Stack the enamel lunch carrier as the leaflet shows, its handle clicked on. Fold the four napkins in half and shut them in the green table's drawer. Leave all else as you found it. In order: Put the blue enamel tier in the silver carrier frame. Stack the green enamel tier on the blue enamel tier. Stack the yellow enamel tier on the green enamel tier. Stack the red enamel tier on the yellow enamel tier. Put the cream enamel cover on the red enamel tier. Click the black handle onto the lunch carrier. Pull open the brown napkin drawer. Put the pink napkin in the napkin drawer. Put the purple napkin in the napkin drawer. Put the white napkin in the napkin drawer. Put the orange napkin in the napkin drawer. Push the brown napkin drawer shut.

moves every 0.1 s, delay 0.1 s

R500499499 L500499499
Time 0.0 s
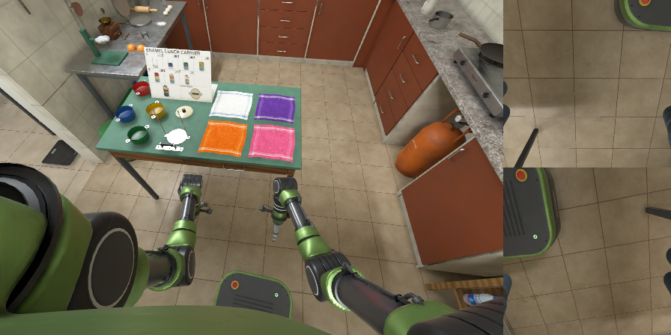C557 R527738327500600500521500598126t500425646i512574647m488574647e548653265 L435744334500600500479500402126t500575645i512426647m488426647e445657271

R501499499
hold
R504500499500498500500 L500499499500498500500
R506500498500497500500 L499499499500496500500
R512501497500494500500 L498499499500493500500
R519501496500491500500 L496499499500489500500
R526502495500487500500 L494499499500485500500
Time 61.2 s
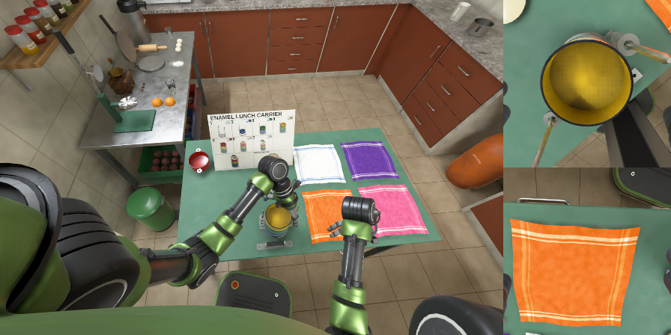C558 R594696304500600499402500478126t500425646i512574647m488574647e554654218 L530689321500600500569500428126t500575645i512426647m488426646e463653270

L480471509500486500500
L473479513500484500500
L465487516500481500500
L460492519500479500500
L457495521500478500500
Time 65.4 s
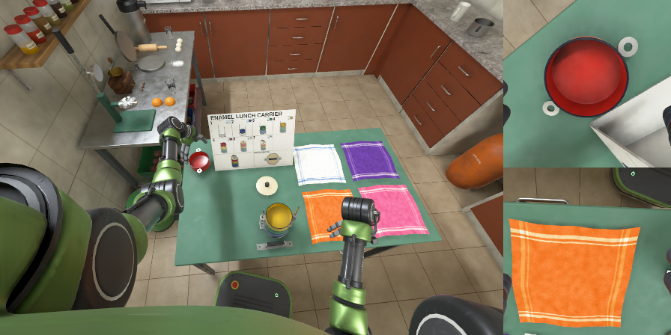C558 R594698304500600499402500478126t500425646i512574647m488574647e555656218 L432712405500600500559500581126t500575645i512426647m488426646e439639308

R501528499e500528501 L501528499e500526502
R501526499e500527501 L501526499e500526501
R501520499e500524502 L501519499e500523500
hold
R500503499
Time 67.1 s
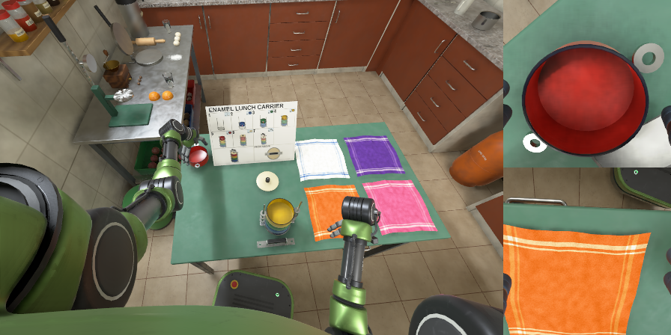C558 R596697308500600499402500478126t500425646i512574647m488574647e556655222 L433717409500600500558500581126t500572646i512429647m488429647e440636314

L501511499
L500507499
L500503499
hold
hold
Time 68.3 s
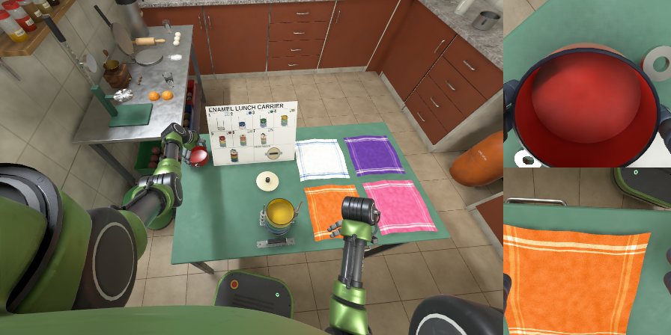C558 R596697308500600499402500478126t500425646i512574647m488574647e556655222 L433721409500600500558500581107t500561646i512438647m488437647e439635315

Lt500476503i500518503m500521503
Lm500520502
Lt500476500i500519501m500522501
Lt500477500
Lm500523501
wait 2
L500496498
L500492498
L500484498
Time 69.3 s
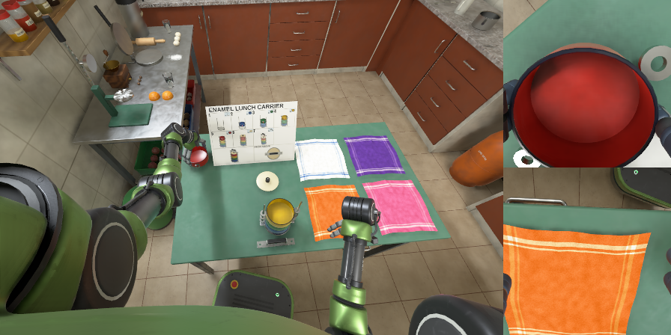C558 R596697308500600499402500478126t500425646i512574647m488574647e556655222 L433720409499600500558501581102t500558646i512440648m488439647e440635315

L500477497
L501469492
L502464486500501500500
L505461476500503500500
L507461468500504500500
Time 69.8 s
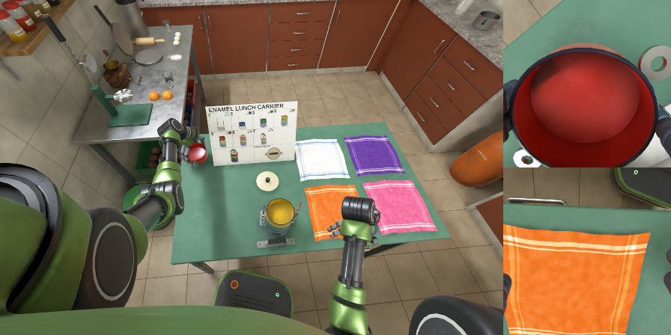C558 R592696301500600499402500479126t500425646i512574647m488574647e552654215 L430709401499600500559500580102t500558646i512440648m488439647e437640301

L511461460500505500500
L514462456500506500500
L521464456499509499500
L528467458499511499500
L536471461499514500500
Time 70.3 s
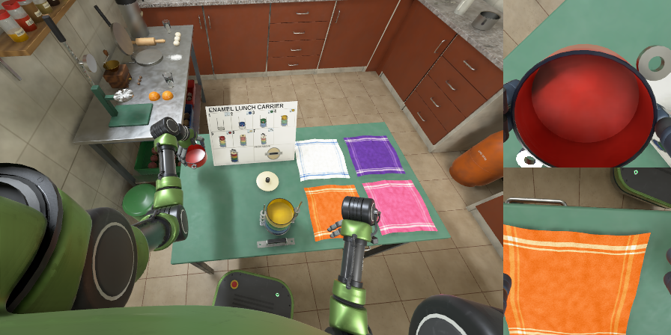C558 R596697308500600499402500478126t500425646i512574647m488574647e556655222 L439694390500600501566500575101t500558646i512441648m488439647e445649291

L542474463499516500500
L546475465499517500500
L547476466499518499500
L548476466500518499500
L548476466500518499500
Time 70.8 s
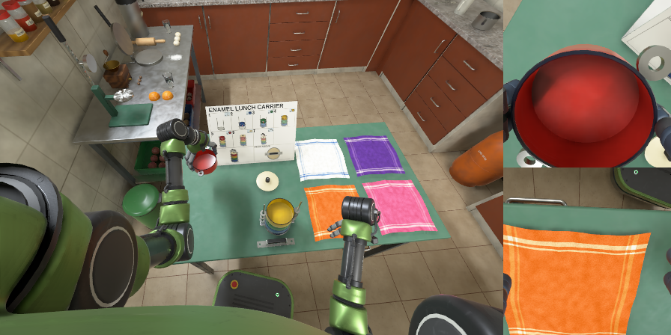C558 R596697308500600499402500478126t500425646i512574647m488574647e556655222 L456684376500600500581500558101t500558646i512441648m488439647e450652282

L548476466500518500500
L548476466499518500500
L548476466499518500500
L548477466499518499500
L548477466500518499500
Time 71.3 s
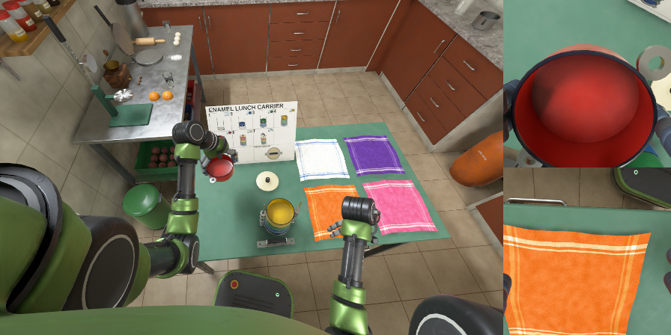C558 R596697308500600499402500478126t500425646i512574647m488574647e556655222 L476674362499600500593501536101t500558646i512441648m488439647e453654277

L548478466500518499500
L549480466500519500500
L549483466499520500500
L550486466499522500500
L551487466499522499500
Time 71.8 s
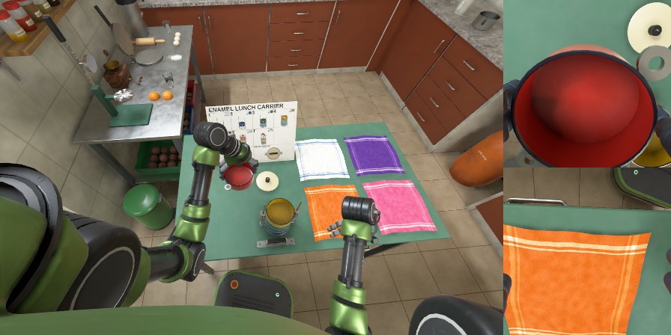C558 R596697308500600499402500478126t500425646i512574647m488574647e556655222 L496666348499600501600501509101t500558646i512441648m488439647e457654275

L551489466499522499500
L549490467499522499500
L546491469500521499500
L542493472500520499500
L537496475500518499500
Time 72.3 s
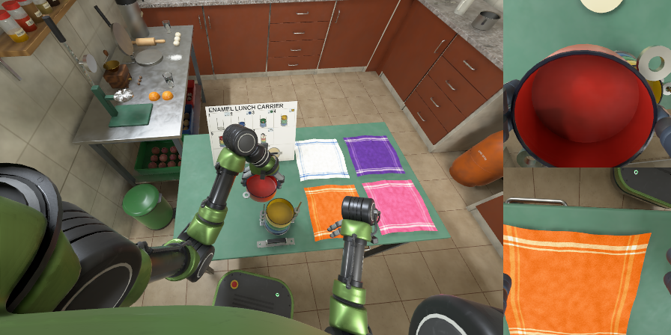C558 R596697308500600499402500478126t500425646i512574647m488574647e556655222 L516662335500600500597501477101t500558646i512441648m488439647e463653276

L533498477500516500500
L529501480499515500500
L525503482499514500500
L518506487499514499500
L512508491500513499500
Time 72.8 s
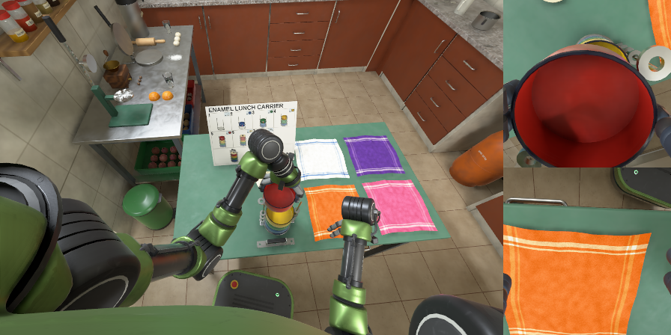C558 R596697308500600499402500478126t500425646i512574647m488574647e556655222 L530662326499600500590501456101t500558646i512441648m488439647e468652277

L506511494500513499500
L502513496500512500500
L500515497500511500500
L500516498500510500500
L500516499500508500500
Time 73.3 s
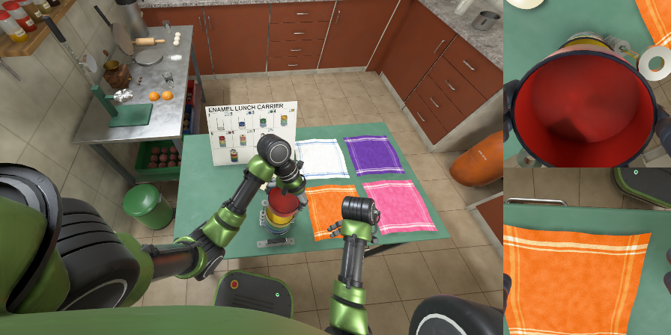C558 R595697308500600499402500478126t500425646i512574647m488574647e556655222 L532667324500600500580500441101t500558646i512441648m488439647e468652277

L500515499500507500500
L499512499
L499508499500503500500
hold
hold
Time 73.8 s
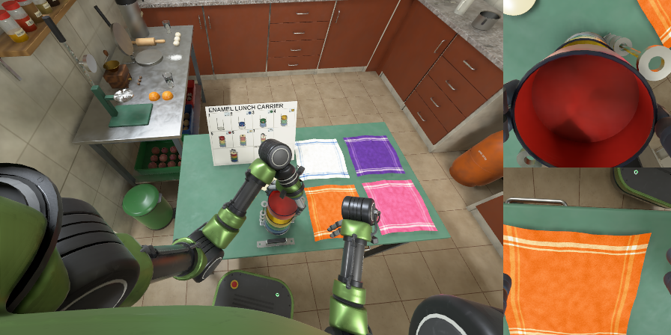C558 R595697308500600499402500478126t500425646i512574647m488574647e556655222 L532673324500600500575500434101t500558646i512441648m488439647e467652276

hold
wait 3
L499500500500501500500
L499502500500502500500
L499505500
L499507500
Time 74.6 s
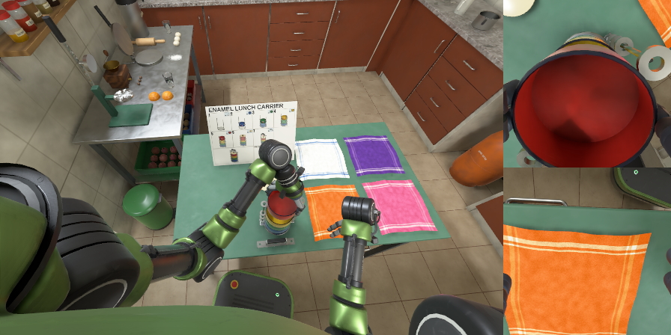C558 R595697308500600499402500478126t500425646i512574647m488574647e556655222 L532674324500600500574500433101t500558646i512441648m488439647e468652276

L499509500
L499511499
L499514499
L499516498
L500517499
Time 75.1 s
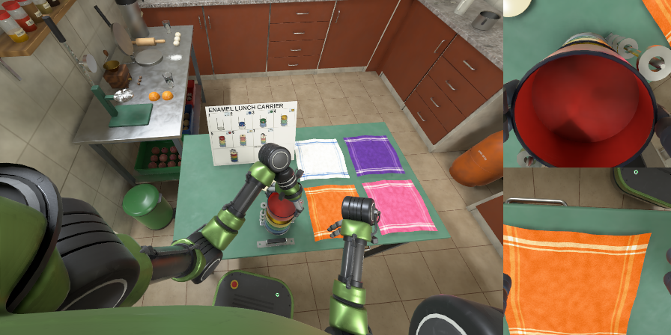C558 R595697308500600499402500478126t500425646i512574647m488574647e556655222 L532679325499600500574500433101t500558646i512441648m488439647e466653275

L500516499
L500514499
L499512499
L499510499
L499508499
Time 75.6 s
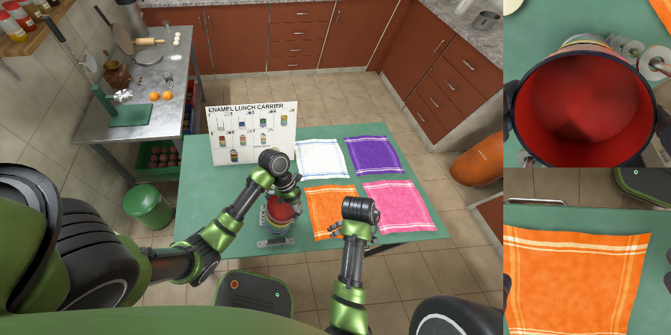C558 R595697308500600499402500478126t500425646i512574647m488574647e556655222 L532686324500600500574500433101t500558646i512441648m488439647e465653274

L499505499
L499503499
hold
hold
hold
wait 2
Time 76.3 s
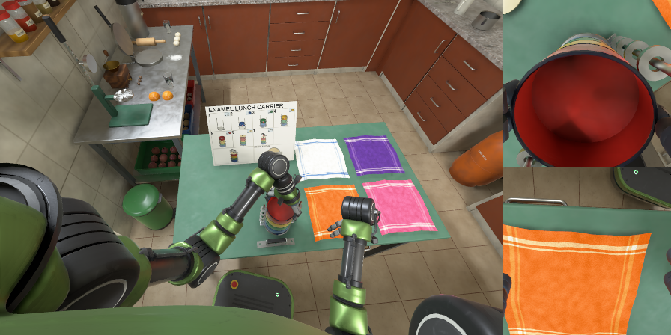C558 R595697308500600499402500478126t500425646i512574647m488574647e556655222 L532687325499600500574500433102t500559646i512440648m488439647e465653273

L499500499
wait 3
L499501499t500483501i500514502m500516502
Lt500494501i500505501m500505501
Lt500501500i500499500m500499500
Lt500502500i500498500m500498500
Lt500503500i500497500m500497500
Lt500504500i500496500m500496500
Lt500510500i500493500m500494500
Lm500496500
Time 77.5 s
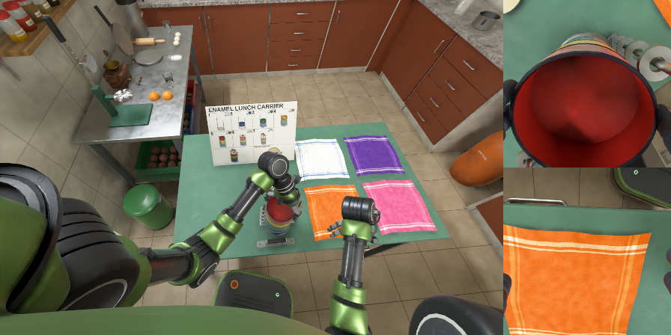C558 R595697308500600499402500478126t500425646i512574647m488574647e556655222 L532688324500600500574500433115t500565646i512434647m488433647e465653273

hold
Li500499499
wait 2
Li500499500
L499498499
L499495499
L499491499
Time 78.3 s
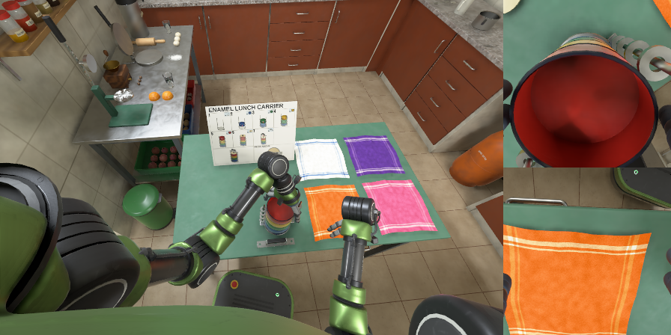C558 R595697308500600499402500478126t500425646i512574647m488574647e556655222 L532687324500600500574500433124t500571646i512430647m488430647e465653273

L500484500
L500477500501499500500
L499471501501497500500
L499467502500495500500
L498466507500492500500
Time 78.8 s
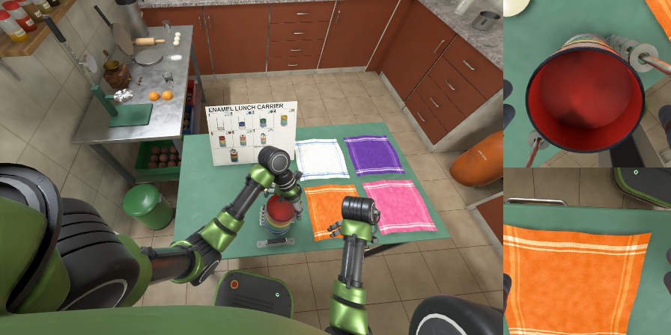C558 R596697308500600499402500478126t500425646i512574647m488574647e556655222 L532678325500600500576501435124t500571646i512430647m488430647e466653275

L497468512500490500500t500497500i500504500m500504500
L496476521500487500500t500496500i500505500m500505500
L494483530500486500500t500493500i500508500m500508500
L493492539500484500500t500490500i500511500m500511500
L491499544500484500500t500490500i500511500m500511500
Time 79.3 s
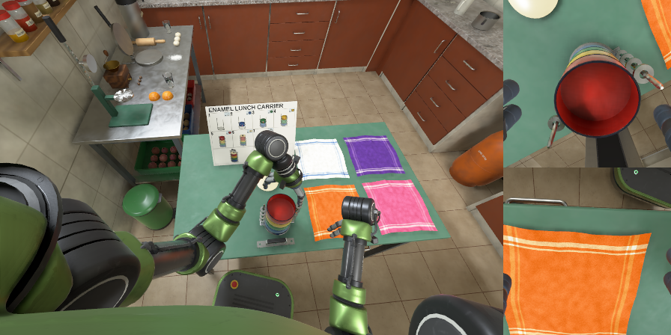C558 R595697308500600499402500478126t500425646i512574647m488574647e556655222 L531669335500600500586500449108t500564646i512439647m488439647e469651282

L491507546500485500500t500490500i500511500m500511500
L490514546501487500500t500490499i500511500m500511500
L491521543501489500500t500490500i500504500m500504500
L491527541501492500500t500490500i500507500m500504500
L492532538501494500500t500496500m500504500
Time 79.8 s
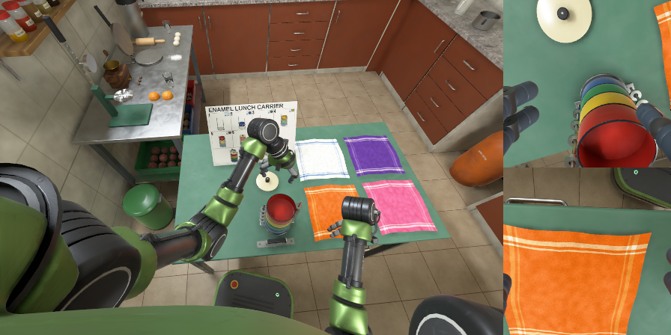C558 R595697308500600499402500478126t500425646i512574647m488574647e556655222 L527675353499600499594500466080t500548646i512451647m488451647e470648289

L492535537501495499500t500493500i500508500m500509500
L492537535501496499500t500496500i500504500m500510500
L492537534501496499500t500492500i500505500
L493538530501497500500t500496500i500505500m500505500
L494539525t500495500m500505500
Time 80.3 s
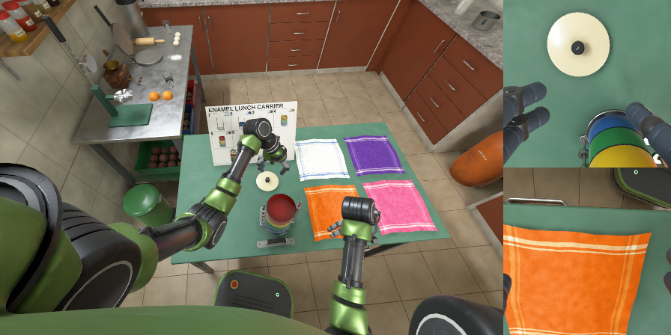C558 R595697308500600499402500478126t500425646i512574647m488574647e556655222 L524690368500600500596500472062t500540646i512459647m488462647e470645296

L495540519t500496500i500505500
L496540513501499500500t500497499i500502499m500502499
L497537508t500489498i500508499m500508499
L498534504t500496499i500503499m500503499
L498526502t500488498i500509499m500509499
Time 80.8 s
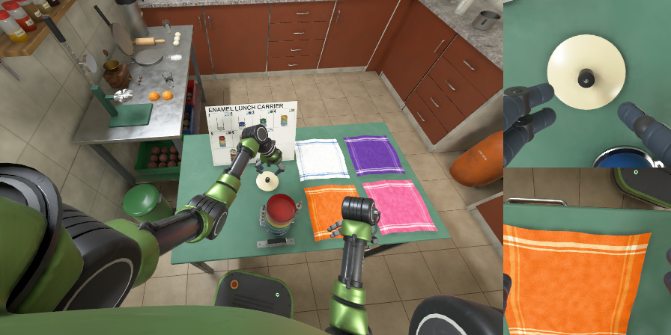C558 R595697308500600499402500478126t500425646i512574647m488574647e556655222 L523707374500600500596500473046t500531645i512467646m488469646e471643300

L499518500t500504501i500499501m500497501
L499510500
Lm500495501
hold
L500500499
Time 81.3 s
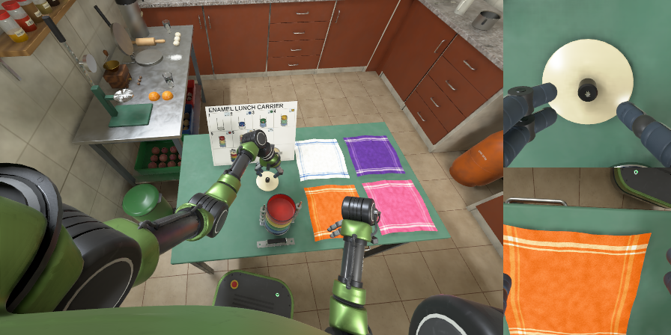C558 R595697308500600499402500478126t500425646i512574647m488574647e556655222 L523712375500600500596500473051t500535646i512466647m488466647e471642301

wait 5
L499500499
L500502499t500499500i500501500m500501500
L501507499t500494499i500505499m500505499
L502510499t500496500i500504500m500504500
L502514499t500495499i500504499m500504499
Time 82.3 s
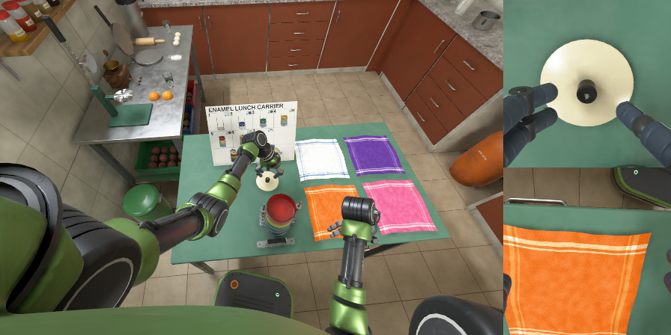C558 R595697308500600499402500478126t500425646i512574647m488574647e556655222 L523714375500600500596500473045t500531645i512469647m488469646e471642302

L502515500t500489497i500509498m500509498
L501514500t500496500i500503500m500503500
L501512500t500491498i500507499m500507499
L500511499t500504502i500498501m500498501
L499510499
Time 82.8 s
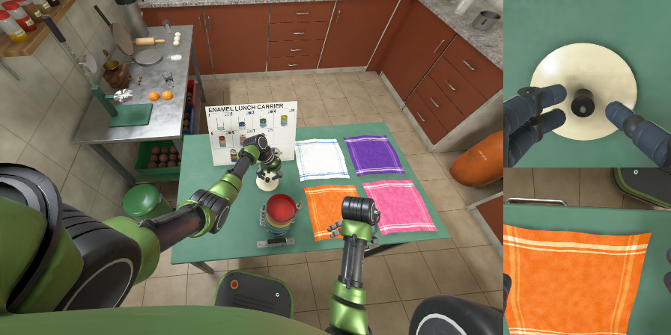C558 R595697308500600499402500478126t500425646i512574647m488574647e556655222 L524720375500600500596500473030t500523644i512476646m488476646e472641304

L499507499i500497501
L499504499
hold
hold
hold
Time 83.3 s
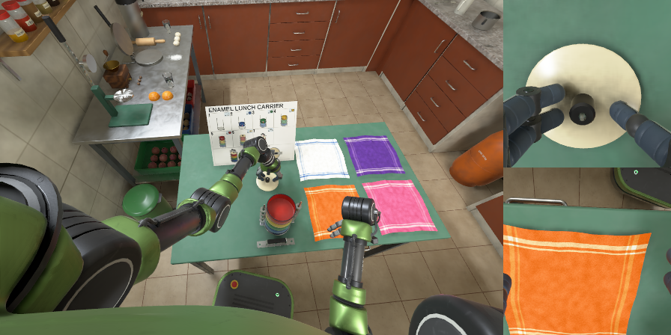C558 R595697308500600499402500478126t500425646i512574647m488574647e556655222 L524722375500600500596500473038t500528646i512473647m488473646e473640304

Lt500496500i500504500m500503500
Lt500488500i500512500m500511500
Lt500488500i500512500m500511500
Lt500489500i500511500m500511500
Li500505500m500499500
Lt500498499i500501499m500501499
Lt500494497i500503498m500505498
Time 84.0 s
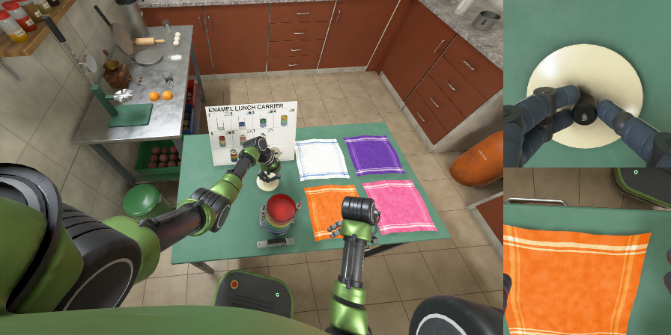C558 R595697308500600499402500478126t500425646i512574647m488574647e556655222 L524722375500600500596500473015t500516646i512486647m488481647e473640304

Lt500490495i500507497m500511496
Lt500488495i500508497m500512496
Li500507497m500513496
Lt500491497i500504499m500512497
Lt500493497i500502499m500511497
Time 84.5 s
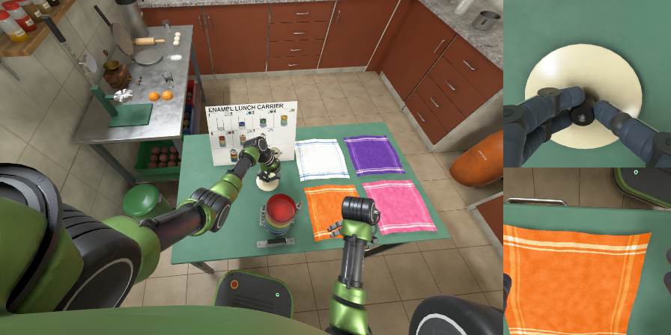C558 R595697308500600499402500478126t500425646i512574647m488574647e556655222 L524722375500600500596500473010t500513644i512490645m488482646e473640304

hold
Lt500492497
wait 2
L499496499
L499491499
L499485499
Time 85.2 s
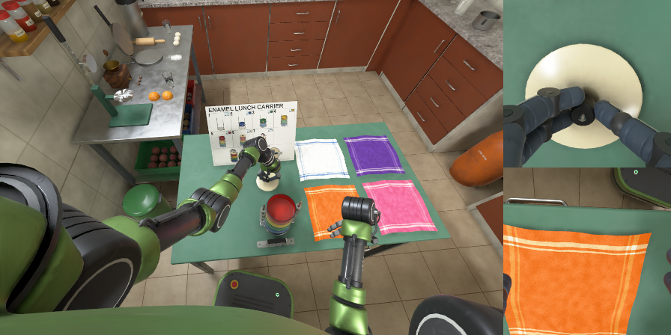C558 R595697308500600499402500478126t500425646i512574647m488574647e556655222 L524722375500600500596500473011t500514645i512489645m488482647e472641304

L500479498
L500474497
L501468494t500491496i500503499m500512495
L502463490t500489496i500504499m500513495
L502460485t500488495i500506498m500514495
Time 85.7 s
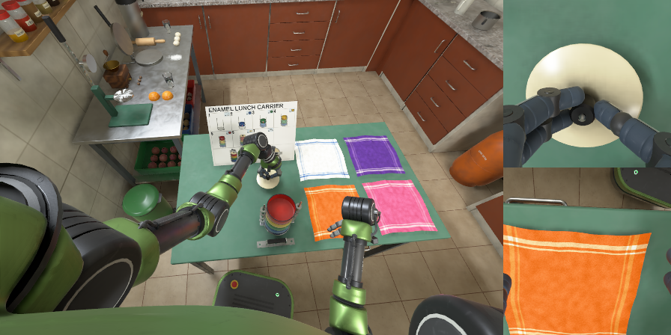C558 R595697308500600499402500478126t500425646i512574647m488574647e556655222 L524712374500600501596500473011t500514644i512489645m488482646e471643300

L503457482
L503455480m500515495
L504454479
L504454478499500500500
L504453478
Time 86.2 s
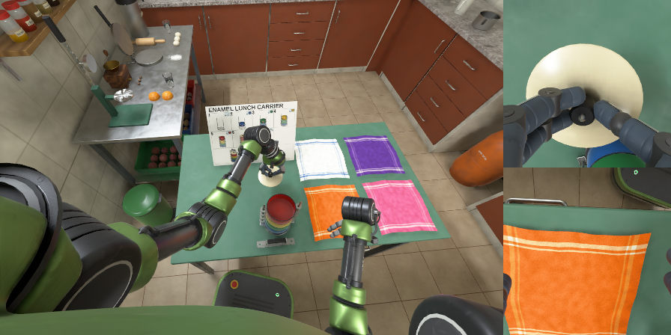C558 R595697308500600499402500478126t500425646i512574647m488574647e556655222 L526694367500600501596500473010t500513644i512490645m488482647e470646294

L504454477
L504454477
L504456476
L504459475
L505465472
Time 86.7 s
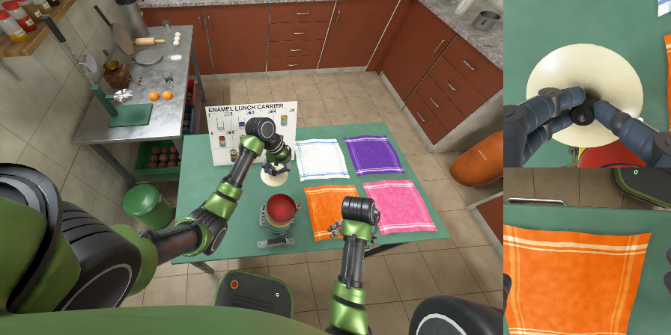C558 R595697308500600499402500478126t500425646i512574647m488574647e556655222 L528675358500600500596500473010t500513644i512490645m488482647e470648290

L506473468
L506481464
L506486461
L506490460
L506492461
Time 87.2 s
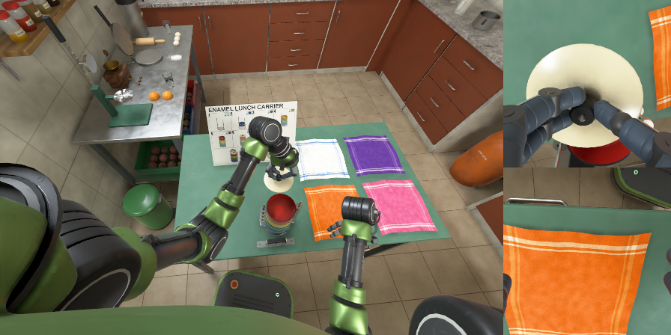C558 R595697308500600499402500478126t500425646i512574647m488574647e556655222 L530666344500600500596500473010t500513644i512490645m488482647e470650284

L505495463
L503497465
L502501468
L501504472m500516494
L501508478
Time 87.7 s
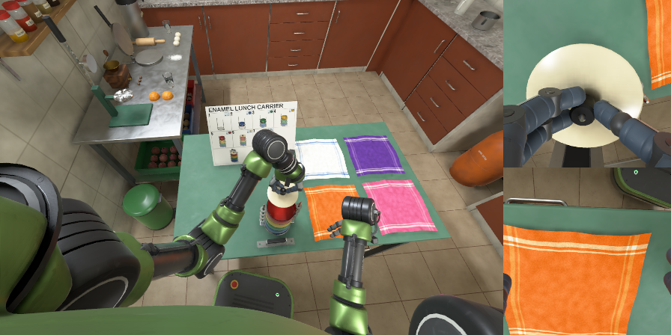C558 R595697308500600499402500478126t500425646i512574647m488574647e556655222 L532665329500600500596500473010t500513644i512490645m488482647e467653276

L500512485
L500516491
L499518496
L499519498
L499517499
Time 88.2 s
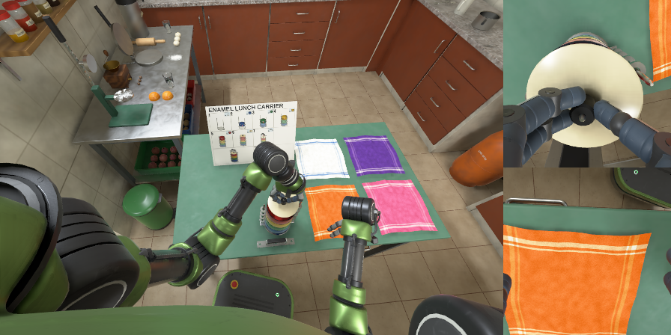C558 R596697308500600499402500478126t500425646i512574647m488574647e556655222 L532671325500600500596500473010t500513644i512490645m488482647e464654272

L499514499
L499510499
L500506499
hold
hold
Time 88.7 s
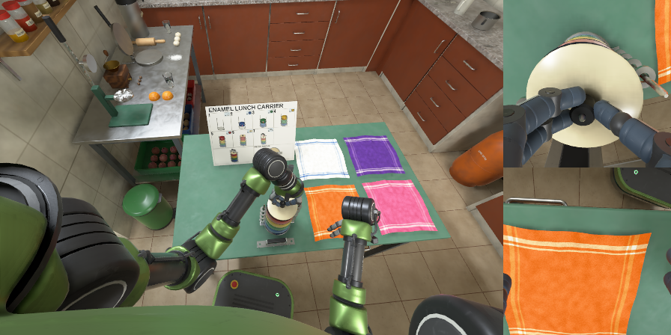C558 R596697308500600499402500478126t500425646i512574647m488574647e556655222 L532676325500600500596500473010t500513644i512490645m488482647e463654270

hold
L499499499
hold
L498501499
L498502500
L498504500
L499504500t500489496i500504499m500516493
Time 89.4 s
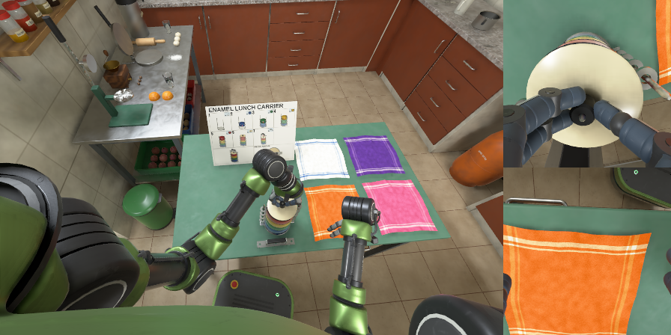C558 R595697308500600499402500478126t500425646i512574647m488574647e556655222 L532677325500600500596500473010t500513644i512490645m488482647e462654270

L499505499
L499504499
L499504499
L499504499
hold
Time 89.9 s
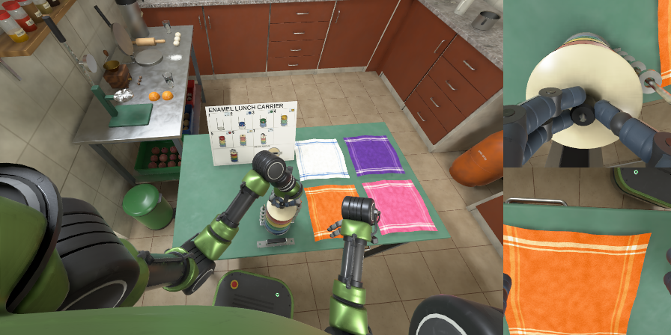C558 R595697308500600499402500478126t500425646i512574647m488574647e556655222 L532679325500600500596500473010t500514645i512490645m488483646e462654269

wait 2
Lt500494498i500502499m500508497
L499500499t500501500i500501500m500501500
Lt500502500i500498500m500499500
Lt500503500i500497500m500498500
Lt500503500i500495500m500496500
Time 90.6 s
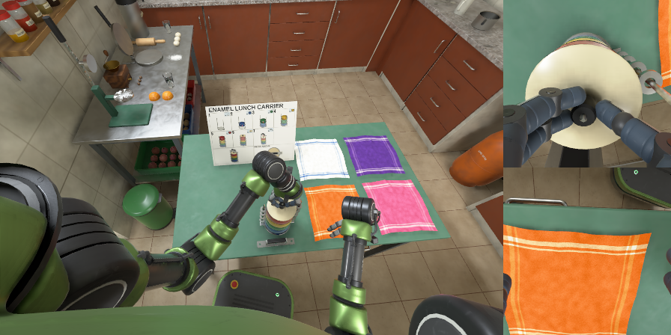C558 R596697308500600499402500478126t500425646i512574647m488574647e556655222 L532679325500600500596500473013t500516645i512490645m488481646e462654269

Lt500509500i500488501m500492500
L500499499t500511500i500486501m500490500
Lm500494500
Lm500498500
hold
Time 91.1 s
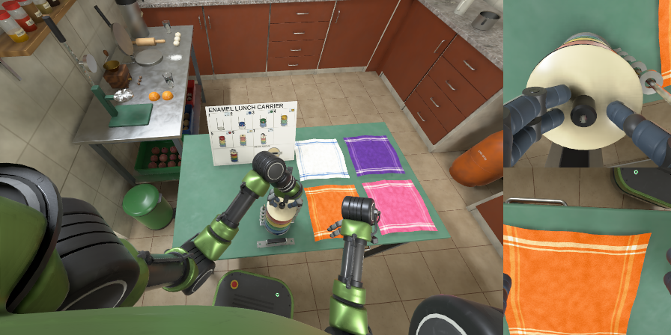C558 R596697308500600499402500478126t500425646i512574647m488574647e556655222 L532679325500600500596500473036t500527645i512475646m488472646e462654269

hold
Li500499500
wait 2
L499497499
L499494499t500501500i500498500m500499500
L499487499
L500482500t500502500i500498500m500498500
L500477500
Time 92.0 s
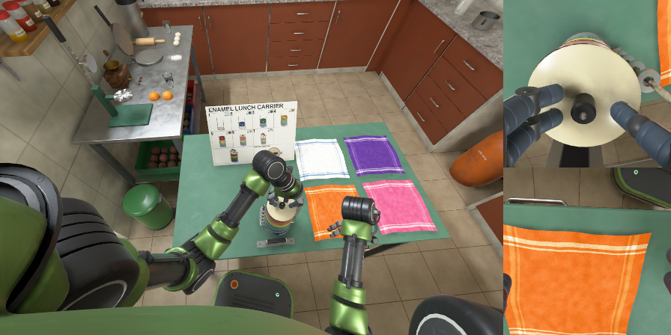C558 R596697308500600499402500478126t500425646i512574647m488574647e556655222 L532677325500600500596500473040t500529645i512472646m488472646e463654270

L498474500t500502500i500498500m500498500
L494474500501499500500
L488477501502498500500
L478483504504497499500
L467489506505497498500
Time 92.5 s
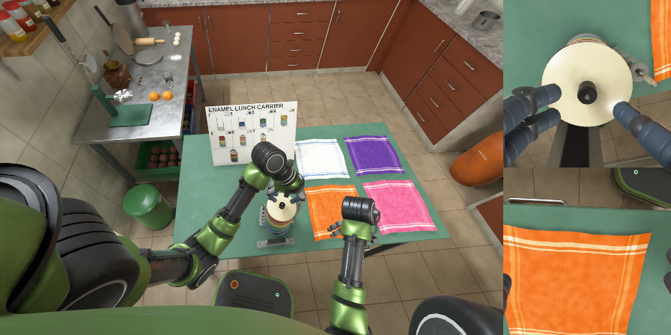C558 R595697308500600499402500478126t500425646i512574647m488574647e556655222 L530667325500600501597500474044t500531645i512470646m488470646e464654272

L458495508506496498500
L452498509507495498500
L449500510507495498500
L448500510508495498500
L449501510508495498500
